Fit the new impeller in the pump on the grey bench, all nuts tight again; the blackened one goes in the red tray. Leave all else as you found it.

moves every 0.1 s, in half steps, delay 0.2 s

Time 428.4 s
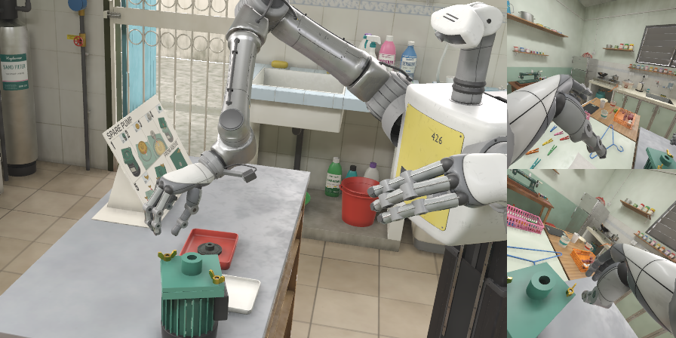C522 R465651530472594480419466452031t515532634i526582636m507577636r489543573e510547609 L555583431433562541569532564104t509510633i525388635m507387635r489387631e636640410

Rt512558468i501548475m498566479r493597537
Rt507533478i500523483m498540479r494596500
Rt503511491i500509492m499516488r497556479
Rt501504496i499503497m500509492r499517488
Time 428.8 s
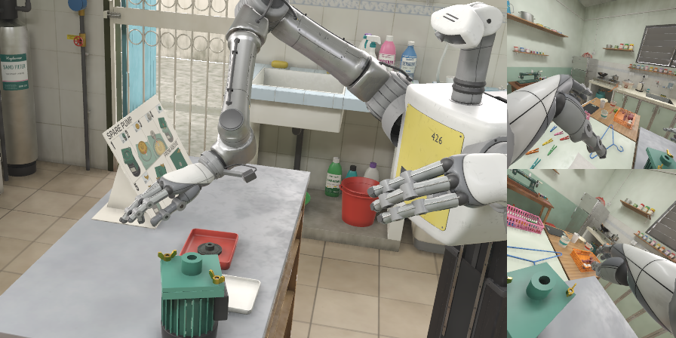C522 R465651530472594480419466452037t529599607i529648612m505655621r482633624e510547609 L555583431433562541569532564104t509510633i525388635m507387635r489387631e636640410

Rt500497499i494482515m499485510r500501499
Rt497482498i490447529m499429518r501463518
Rt495461491i491416523m501395486r505412505
Rt494453484i497427508m503416455r507404460
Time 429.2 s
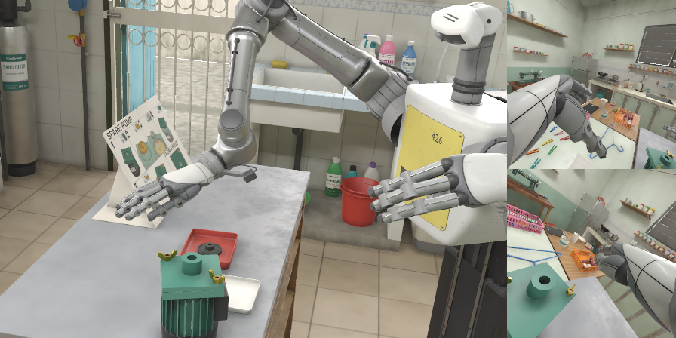C522 R465651530472594480419466452016t529597604i522628628m504631633r482639620e510547609 L555583431433562541569532564104t509510633i525388635m507387635r489387631e636640410

Rt496468483i502454497m504464455r506442442
Rt499486488i502479496
hold
Rt500497499i500497499m500500494
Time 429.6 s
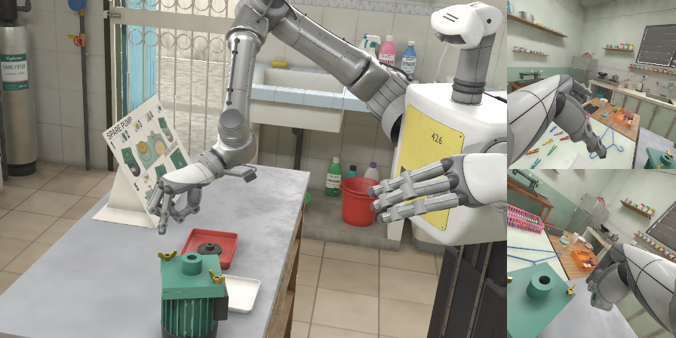C522 R465651530472594480419466452000t523550588i519554635m507547586r489544574e510547609 L555583431433562541569532564104t509510633i525388635m507387635r489387631e636640410

R502510502m500499497
R502534502m500500496
R500550502
R500550502
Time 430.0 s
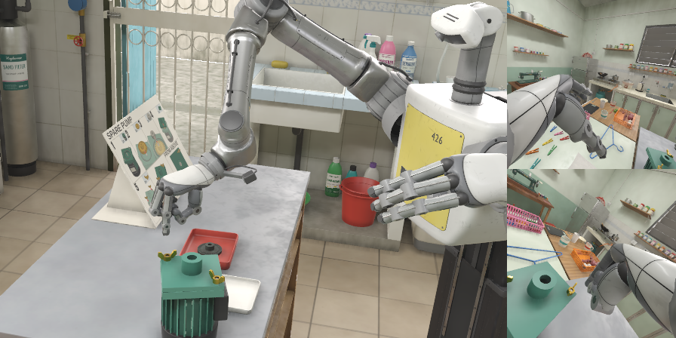C522 R465654530472594480419466452000t522548587i519552634m507547582r489544572e508550609 L555583431433562541569533564104t509510633i525388635m507387635r489387631e636640410

R504536504
R514518506
R522504504
R524496498e502496488
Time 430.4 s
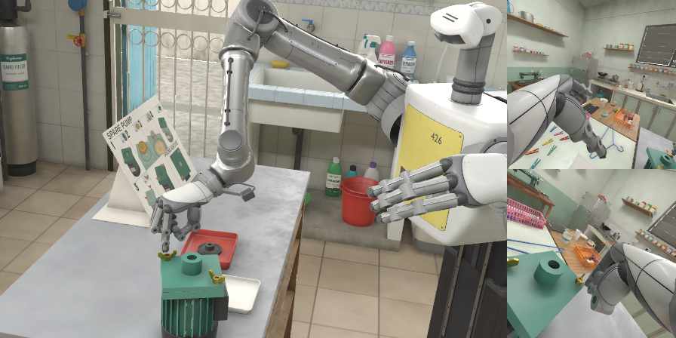C522 R465662530472594480419466452000t522547587i519552634m507547580r489544572e505556608 L554583431433562541569532564104t509510633i525388635m507387635r489387631e636640410

R522498492
R516498488
R514500486i500498499
R512498480i500498500
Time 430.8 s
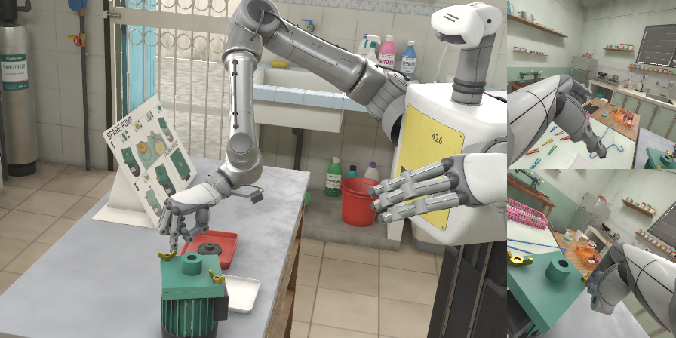C522 R470662529471594480419466453000t522547587i519552634m507547580r489544572e505556606 L555583431433562541569532564104t509510633i525388635m507387635r489387631e636640410

R510498472i500499500
R506498466
R506498472
R512494486i501496499
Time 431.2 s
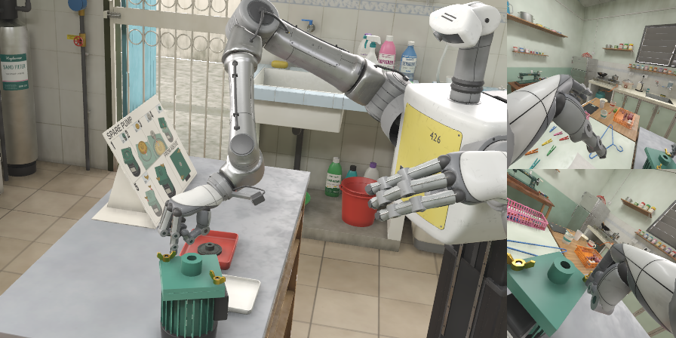C522 R470662526471594480419465453000t522547587i518556636m507547580r489544572e505556603 L554583432433562540569533564104t509510633i525388635m507387635r489387631e636640410

R514486494i501495498
R512472496500498498500i501494498
R504462496508496490500i501495499
R494456498520494476500i501494498e550418458
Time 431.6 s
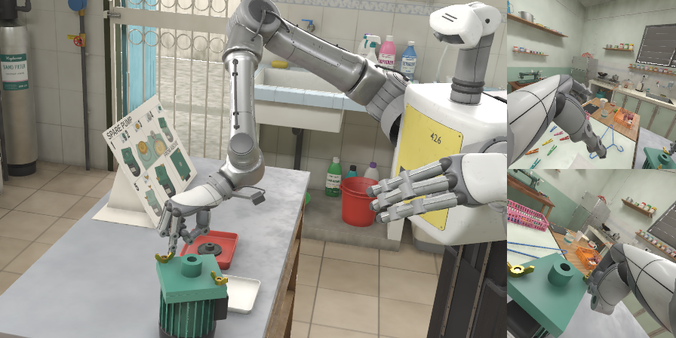C522 R470659525472594481419466453000t522547587i518554635m507547580r489544572e506554603 L554583432433562540569532564104t509510633i525388635m507387635r489387631e636640410

R488458496524492470500i501496499e570408420
R486466496516494474500i500501500e570426408
R488478504510496482500e552456428
R486482506508498486500i499503501e528480460
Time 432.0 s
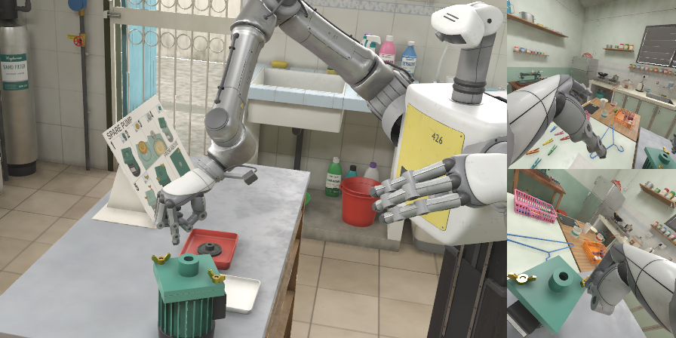C522 R470653524489599493417487446000t522547587i519549634m507547580r489544572e518538591 L555583431433562540569532565104t509510633i525388635m507387635r489387631e636640410

R482482500506498490500i499500500
R484482498506496490500i500499500
R494492504504496490500i500501500
R498496508i500501500
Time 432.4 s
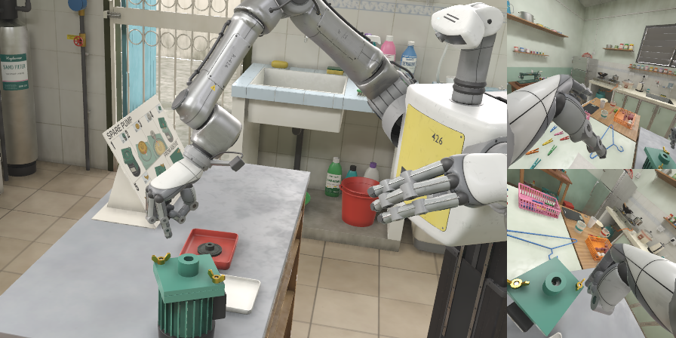C522 R466649524497600499417498444000t522547587i519551634m507547580r489544572e518538592 L555583431433562540569533564104t509510633i525388635m507387635r489387631e636639410

hold
hold
Ri500502501
hold
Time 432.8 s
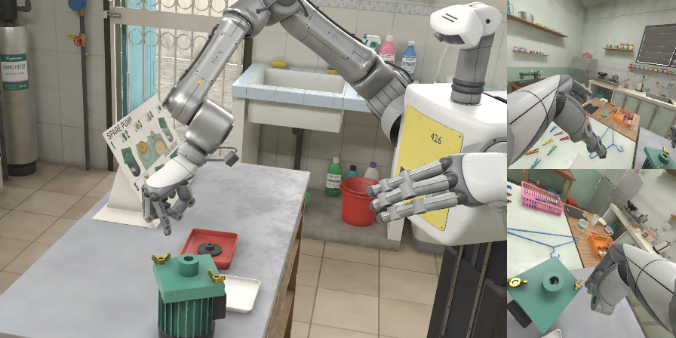C522 R466649524500600500418500443000t522547587i519549634m507547580r489544572e516540597 L555583431433562541569532564104t509510633i525388635m507387635r489387631e636640410

R502500506
R504500504i499501500
hold
hold
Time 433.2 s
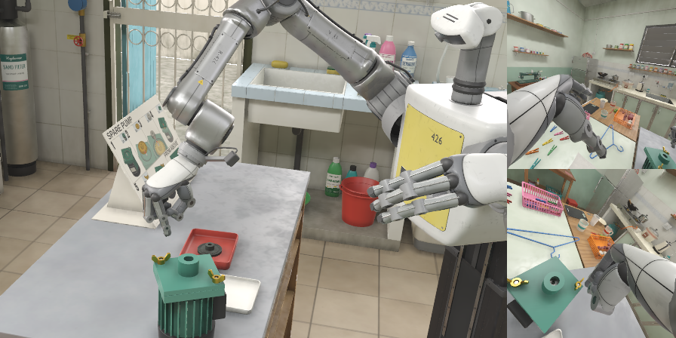C522 R466649525500600499417500444000t522547587i519550634m507547580r489544572e516540597 L555583432433562540569532564104t509510633i525388635m507387635r489387631e636640410

Ri500502501
Ri500502501
Rt500501501i499504501
Rt499500515i499517504m499500510
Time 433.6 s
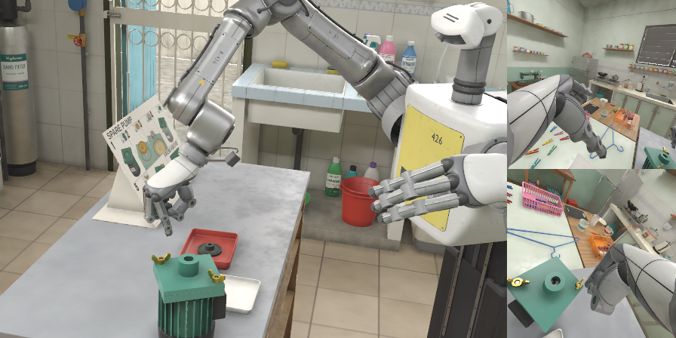C522 R466649525500600500417500443000t522547587i519550634m507547580r489544572e516540597 L555583431433562541569532564104t509510633i525388635m507387635r489387631e636640410

Rt494484539i500538505m498510533
Rt489455543i503545502m499540549
Rt489449527i507539497m500556540
Rt493462507i507525496m502547519
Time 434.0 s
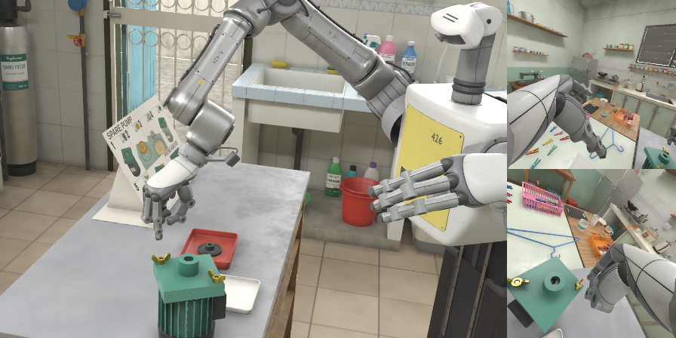C522 R466649525500600500417500444028t516530627i519588639m505560617r489544572e516540597 L555583431433562541569532564104t509510633i525388635m507387635r489387631e636640410

Rt497482498m502529503
hold
hold
Rt501507501i500504499m500490501r500496499
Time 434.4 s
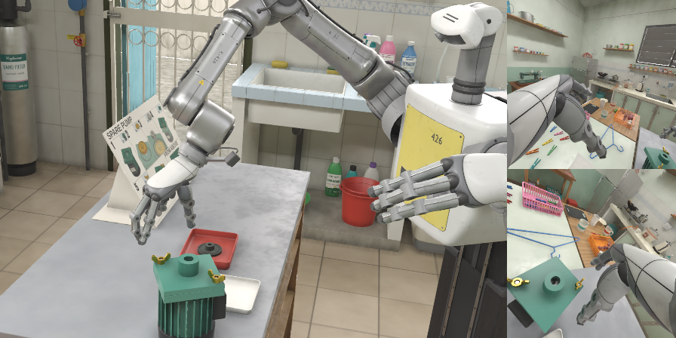C522 R466649525500600500417500444104t509491633i526611635m507612635r489544572e516540597 L555583431433562541569532564104t509510633i525388635m507387635r489387631e636640410

Rt503518503i501495502m500490501
Rt503522503i502490503m500490501r500496499
Rt503522502m500490500r500497499
Rt503517500i501490502m500490500r500497500
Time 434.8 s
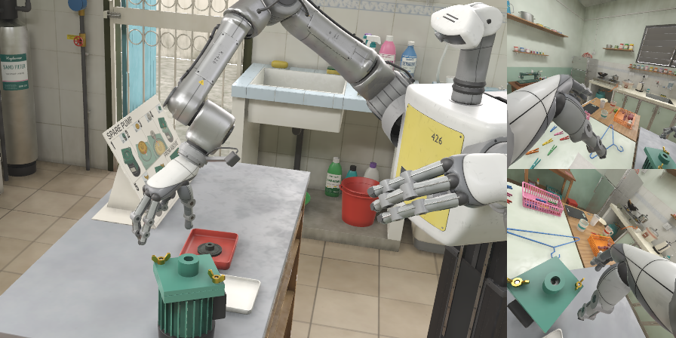C522 R466649525500600500417500444081t511507636i527606637m507602636r489540571e516540597 L555583431433562541569532564104t509510633i525388635m507387635r489387631e636640410

Rt502511499i500490502m500491500
Rt501506499i499492501m500492500r500498502
Rt501504499m500492500
Rt501504499i499498500m500493500
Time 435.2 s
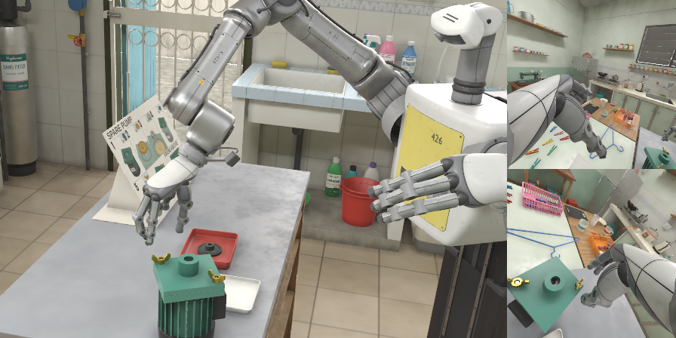C522 R466649525500600500417500444052t514524635i527594639m507590636r489536571e516540597 L555583431433562541569532564104t509510633i525388635m507387635r489387631e636640410

Ri500497500m500493500
Ri500497500m500493499
Ri500497500m500493499
Ri500497500m500493499
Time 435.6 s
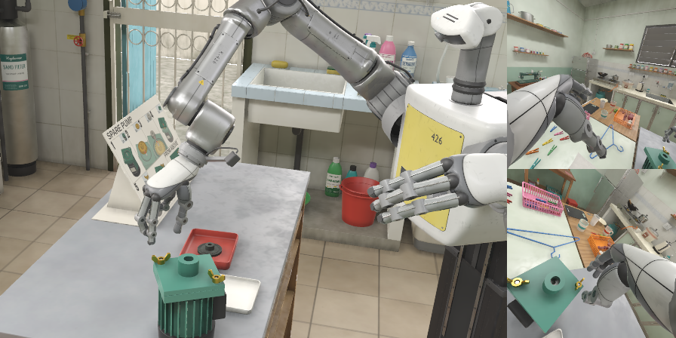C522 R466649525500600500417500444041t515528634i527590639m507580636r489536573e516540597 L555583431433562541569532564104t509510633i525388635m507387635r489387631e636640410

Ri500497500
Ri500497500
R502498502
hold
Ri499499500
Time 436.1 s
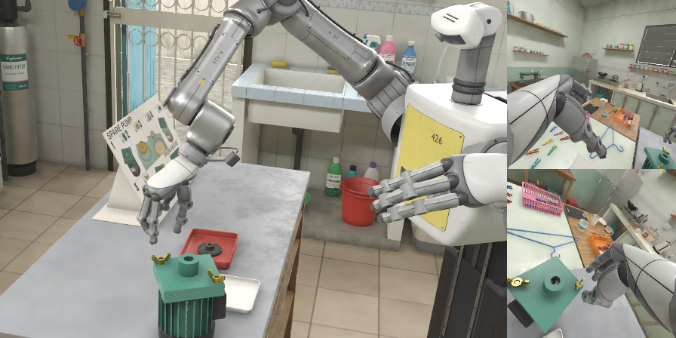C522 R466649524500600500417500444035t515528634i526585639m507573635r489536573e516540597 L555583431433562541569532564104t509510633i525388635m507387635r489387631e636640410

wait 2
R518498492500496500500t500504499i500522497m500498500r500508499
R534498480500490500500t500499500i500523496m500501500e492510502
R554498466500480500500i500514496m500501500e480522518
R568500458500470500500i500498498e472534526
R578500450500462500500i500492500e478532512
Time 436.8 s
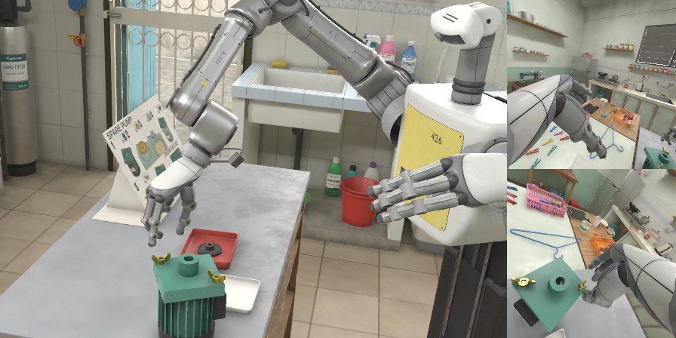C522 R471649521500600500420500439044t515529634i526605636m507573635r489543571e515541598 L555583431433562541569532564104t509510633i525388635m507387635r489387631e636640410

R582500446500458500500i500491500
R576498450498466500500i500490500
R562498462498476498500i500490500
R536498480500488498500i500490500
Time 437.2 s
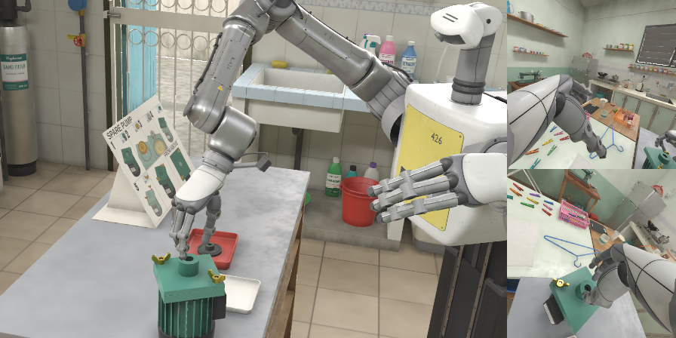C522 R487649510500600500440500420041t515527634i526596635m507574635r489543572e512545597 L555583432433562541569532564104t509510633i525388635m507387635r489387631e636640410

Ri500489500
Ri500489500
R500498504498500500500i500493500
Rt501509498i499499500m500496499r500500499
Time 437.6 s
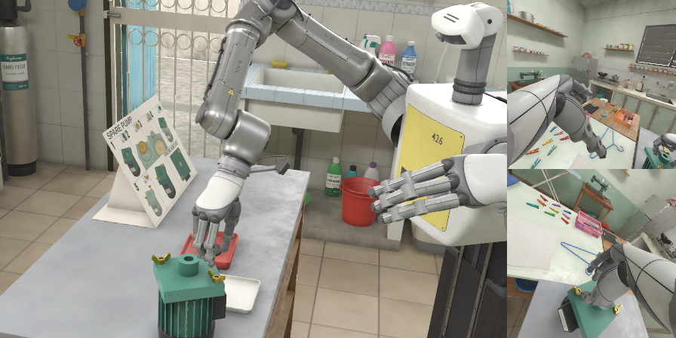C522 R493649506500600500446500416034t515527634i526582635m507574635r489543572e512546596 L555583431433562541569532564104t509510633i525388635m507387635r489387631e636639410

Rt500501500i500499500m500500501r499500500
R504502502m500501500r499500500
R502522504500502500500t499496501i500496500r500500501
R502542504500506500500i500497500r501500500
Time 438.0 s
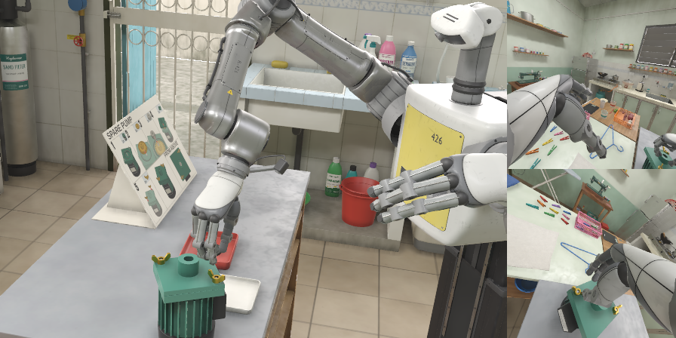C522 R493649506500600500446500416028t515531634i525577635m507572635r489543571e512545596 L555583431433562541569532564104t509510633i525388635m507387635r489387631e636640410

R502550504
R502546502500504500500t500499500
R502538502e486528484
R502528504e482530496
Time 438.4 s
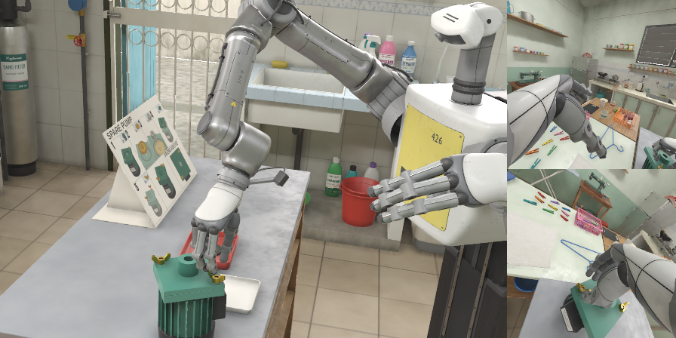C522 R493658506501600500444500417029t515528634i526574635m507574635r490543571e512548590 L555583431433562541569532564104t509510633i525388635m507387635r489387631e636639410

R502514504e488520500
hold
hold
Rm500500501
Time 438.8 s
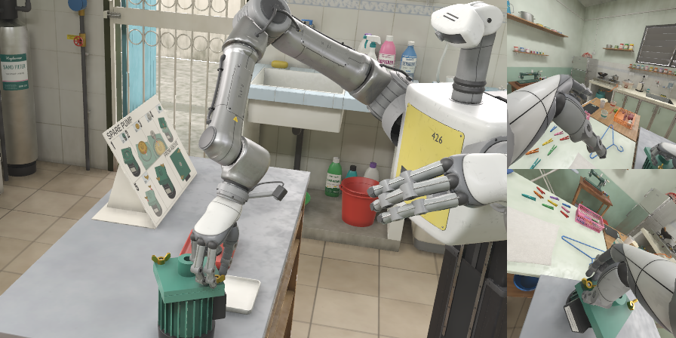C522 R492663506501600500443500418030t515528634i526574635m507573635r490543571e510552590 L555583432433562540569532564104t509510633i525388635m507387635r489387631e636640410

Rt500503500i500499500m500499501
Rt501506500i500495500m500496500
Rm500495500
Rt501505500i500495500m500495500
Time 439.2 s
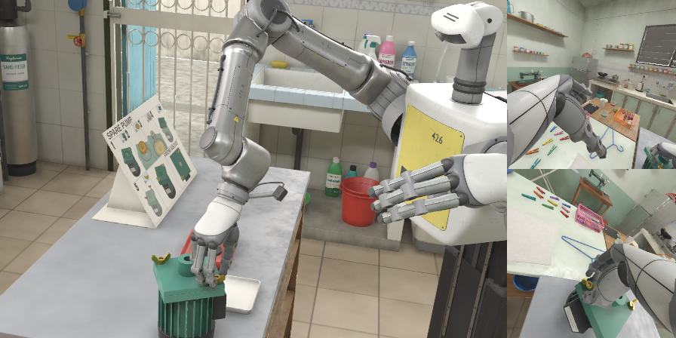C522 R493663506500600500443500418028t515529634i526573635m507573636r490543571e510552590 L555583431433562541569532564104t509510633i525388635m507387635r489387631e636640410

Rt501505500i500495500m500495500
Ri500495500m500495500
Rt501505500i500495500m500495500
Rt500500499i500495500m500495500
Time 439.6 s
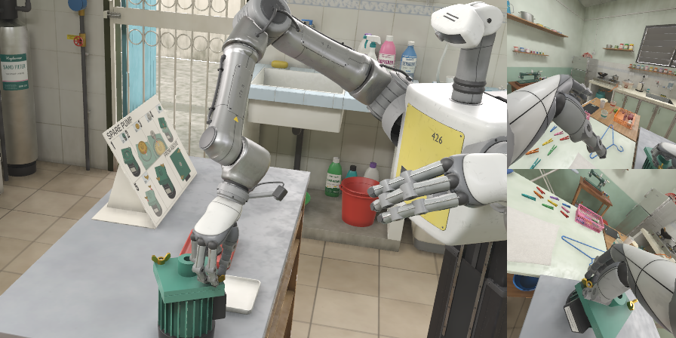C522 R493663506500600500443500418015t516535635i526566635m507566635r490543571e510552590 L555583431433562541569532564104t509510633i525388635m507387635r489387631e636639410

Ri500495500m500495500
Rm500500499
Rt501511498i499497499m500497498r500500499
Rt502520495i499495498m499494497r500500497
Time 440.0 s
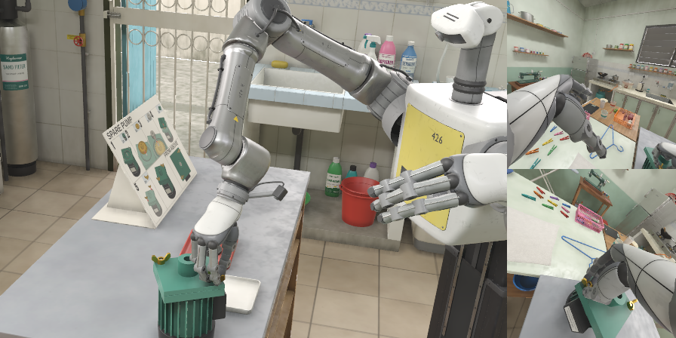C522 R492662506500600500443500418011t516534634i526561636m507561636r490543571e510552590 L555583431433562541569532564104t509510633i525388635m507387635r489387631e636640410

R504502504500506500500t503525492i498492496m499490496e496508498
R502502502500540500500t502522492i498491496r500500497e494516492
R500500502500576500500t502522492i498490496m500489495r500500497
R500500500500594502500t502521492r500500497
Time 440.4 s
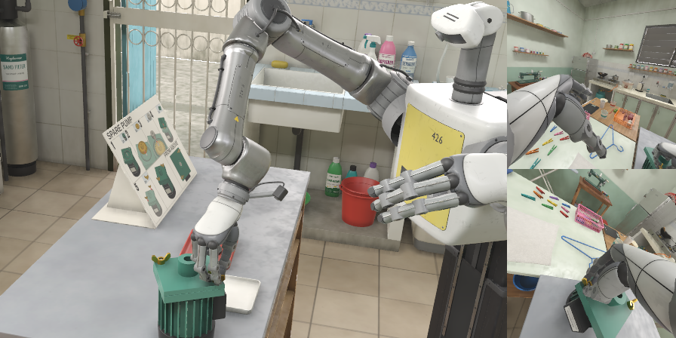C522 R493663507501600500439500421006t517538634i526560635m506561635r490543569e509553589 L555583432433562540569533564104t509510633i525388635m507387635r489387631e636640410

R502500500502598502500t502521492r500500497
R502500502502598502500t502522492r500501497
R500500502500598500500t502522492i497492497r500501497
R500500502500600500500t502522492r500501497e522528424
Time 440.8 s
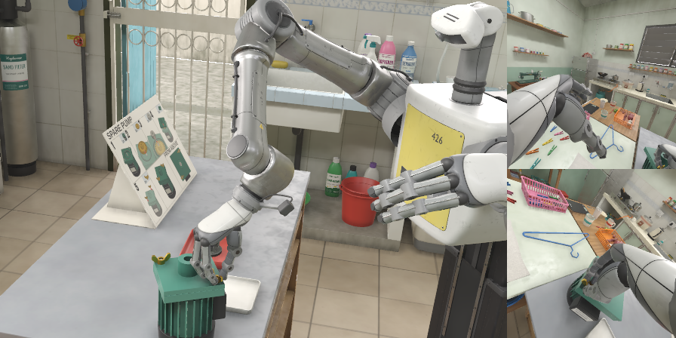C522 R493663506500600500403500475006t516538634i526559635m507561635r490544565e513554576 L555583431433562541569532564104t509510633i525388635m507387635r489387631e636639410

R502500502502598500500t502522492i498492497
R502500502502598502500t502523491m499490495r499501499
R502500502500600502500t503525491r499502499
R502500504500600500500t502523492m498488495
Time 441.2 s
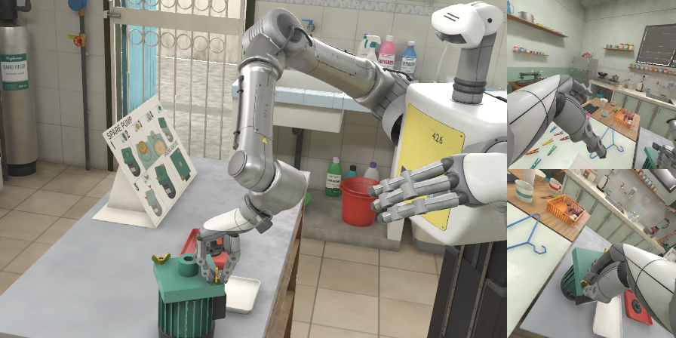C522 R493663506500600500410500544008t516537635i526560635m508562636r490545561e517561563 L555583431433562540569532564104t509510633i525388635m507387635r489387631e636639410

R504500506500592500500t502522492i498494498
R506502506500558500500t502521492m498485493
R506502506500524500500t502521492i499496498m499485493
Rt502521492
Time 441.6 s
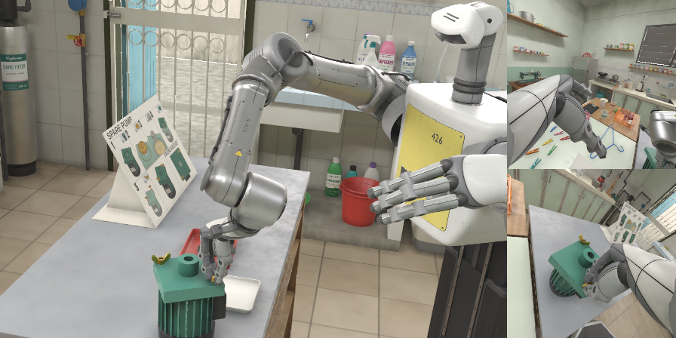C522 R492662506499600500457500590007t517538634i525557635m507565636r489547560e517571556 L554583431433562540569532564104t509510633i525388635m507387635r489387631e636639410

Rt502522492
Rt501517495i499497499m498489496
R506502504500498498500t500506499i500499500m499496499
R506502504500496498500t500499500i499500500m500501500
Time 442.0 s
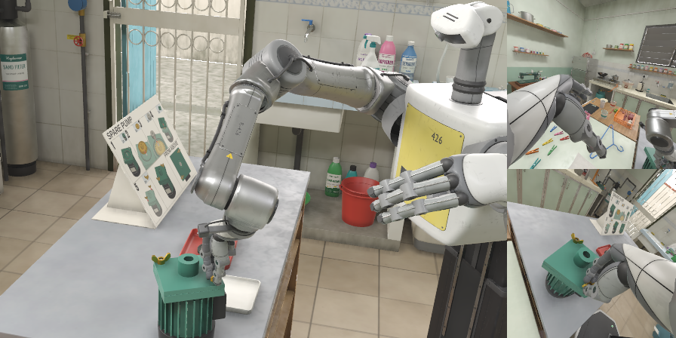C522 R492662506499600500461499592007t516538634i525558634m508565636r489547560e517571556 L555583431433562541569532564104t509510633i525388635m507387635r489387631e636639410

R506500504i500501500
R506496504m500501500
R506480504t500500499i500501500m500501500
R504464504500496500500t500497500i500502500m500502500
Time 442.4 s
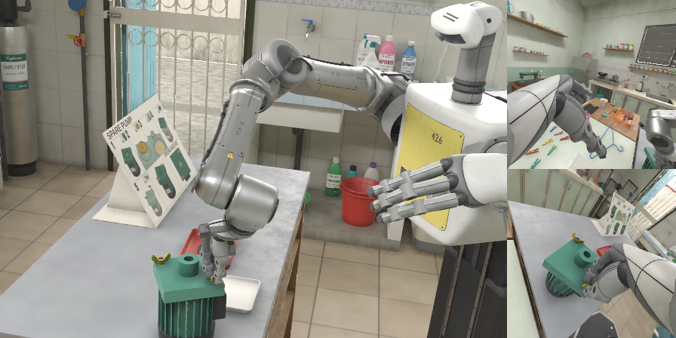C522 R492662506500600500459500591011t516536635i525560635m508566636r489547560e517571556 L555583431433562541569532564104t509510633i525388635m507387635r489387631e636639410

R500456506500476500500t499494500i500508500m499505499r500499503
R494458508500454500500t499492500i500512500m499508498r500497506
R490462510500440500500t499491499i500513500m499509499r501497507
R490470510500434500500t498490500i500512501m499508500r501499507e502450536
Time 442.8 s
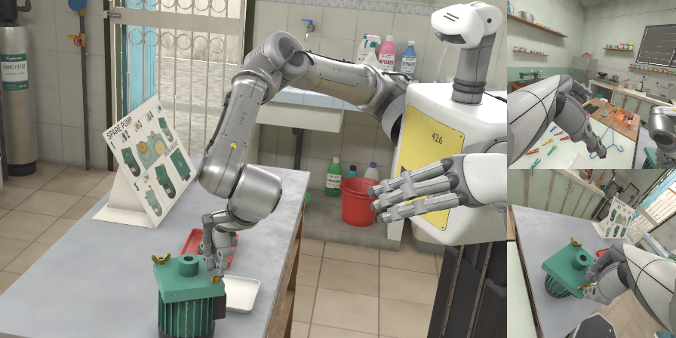C522 R492656507500600500449500586020t515532635i526565635m508571636r489546562e517563560 L555583431433562541569532564104t509510633i525388635m507387635r489387631e636639410

R488476510500430500500t498490500i500512501m500509501e500454542
R486480510498430500500t498489500i500511500m500510500r500500503e494460550
R484484512498430500500i500508500m500507500
R484488514500430500500
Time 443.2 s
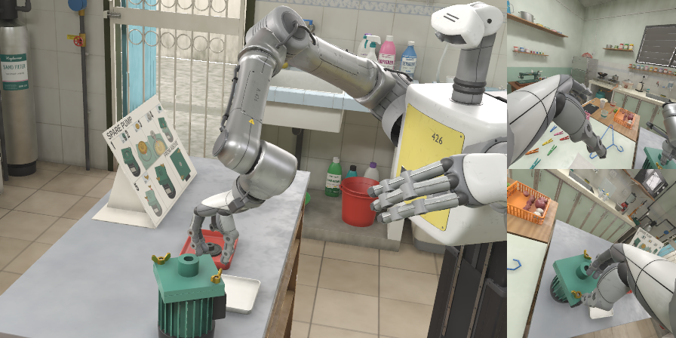C522 R489650508500600500414500551046t514520634i525582636m507583636r490544570e517553570 L555583431433562541569532564104t509510633i525388635m507387635r489387631e636639410

R482490514500430500500
R482492514498430500500
R480496516498430500500
R478498518498432500500
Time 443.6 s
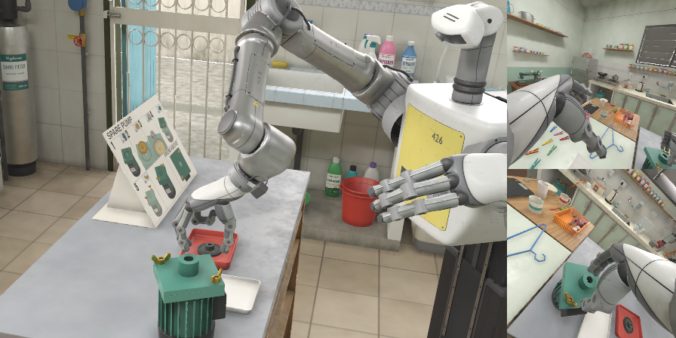C522 R485648510500600500400500502058t513514634i526588636m507588636r490544571e513549584 L555583431433562541569532564104t509510633i525388635m507387635r489387631e636639410

R474498518498432500500
R472498518498436500500
R480498514498460500500e484522548
R492500508498484500500e494510516
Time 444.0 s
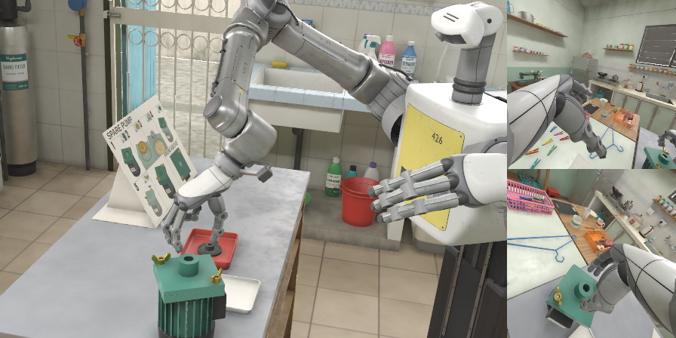C522 R480648513499600500412500453058t513514634i525588636m507588636r490544571e507552602 L555583431433562541569532564104t509510633i525388635m507387635r489387631e636640410

hold
hold
hold
hold
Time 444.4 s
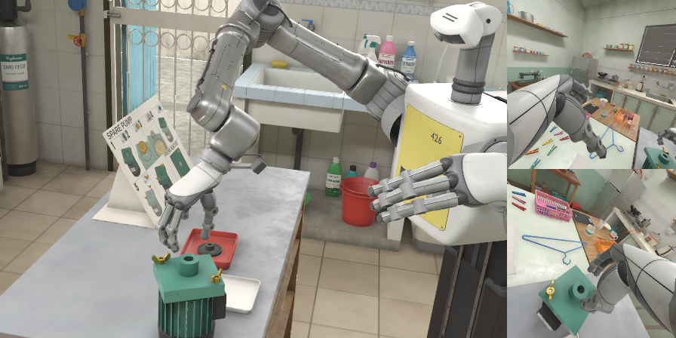C522 R479648514499600500419499442058t513514634i525588636m507588636r490544571e507553604 L555583431433562541569532564104t509510633i525388635m507387635r489387631e636640410

hold
hold
R502498504500500498500
hold
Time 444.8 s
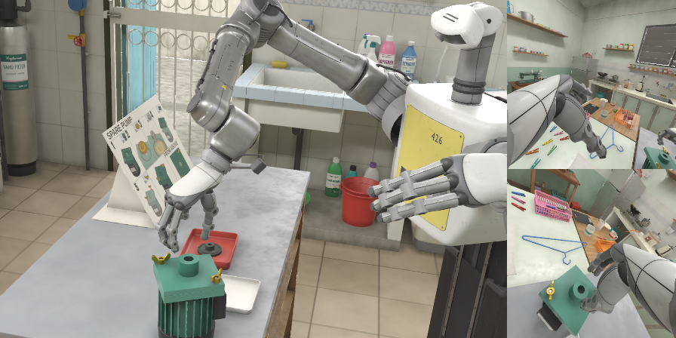C522 R478648514499600500419499442058t513514634i525588636m507588636r490544571e507553604 L555583432433562541569532564104t509510633i525388635m507387635r489387631e636640410

hold
hold
R500522502
R500544500
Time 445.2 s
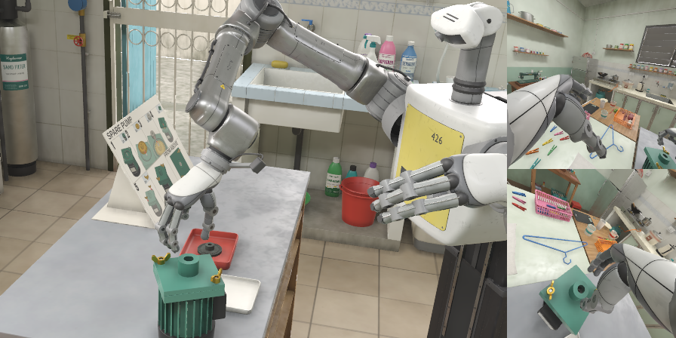C522 R478648514500600500419500442058t513514634i525588636m507588636r490544571e507553605 L555583431433562541569532564104t509510633i525388635m507387635r489387631e636640410

R500552500
R502548502
R502538504
R504528504
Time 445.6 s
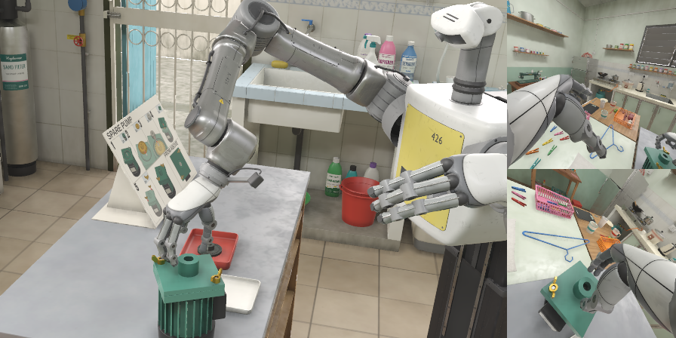C522 R478658514501600500419500442058t513514634i525588636m507588636r490544571e504559602 L555583431433562541569532564104t509510633i525388635m507387635r489387631e636640410

R502514504
hold
hold
hold
